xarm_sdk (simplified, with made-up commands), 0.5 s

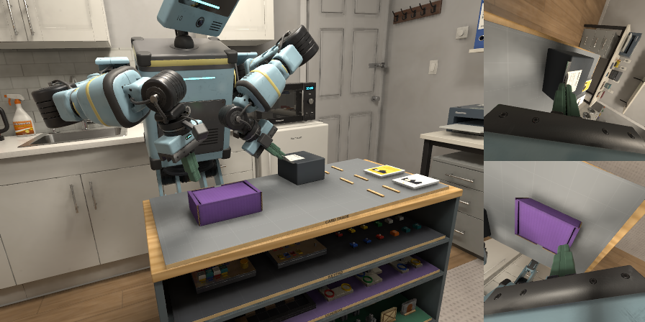R 532 -103 131, -18 23 -96, 54 -79 -30, 0. L 391 210 102, -1 75 -66, -2 66 75, 0. Base. Camera 1167 -229 343, -89 35 -28, 38 92 -5
right.set_servo_cartesian([532.2, -103.0, 130.5, -162.8, 0.8, 34.8])
right.set_gripper_position(0)
left.set_servo_cartesian([390.8, 209.9, 102.2, 131.3, 0.3, -178.7])
left.set_gripper_position(2)
base.move(0.0, 0.0, 0.0)

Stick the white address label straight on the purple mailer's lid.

right.set_servo_cartesian([532.9, -102.9, 129.8, -162.8, 0.9, 34.8])
left.set_servo_cartesian([391.0, 216.9, 117.1, 131.7, 0.1, -178.7])
left.set_gripper_position(0)
base.move(0.1, 0.0, 0.0)
